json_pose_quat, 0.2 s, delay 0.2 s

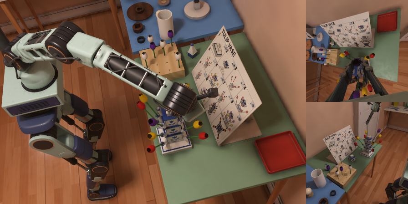R 571 -327 297, 23 44 -87, 34 -87 -35, 27. Base. Camera 437 -905 1212, 1 57 -82, 97 -20 -13
{"arm": {"position": [0.571, -0.327, 0.297], "rotation": [0.205, -0.956, -0.146, -0.149], "gripper": 0.027}, "base": [0.000, 0.000, 0.000]}

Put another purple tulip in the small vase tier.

{"arm": {"position": [0.562, -0.318, 0.267], "rotation": [0.204, -0.957, -0.150, -0.144], "gripper": 0.021}}
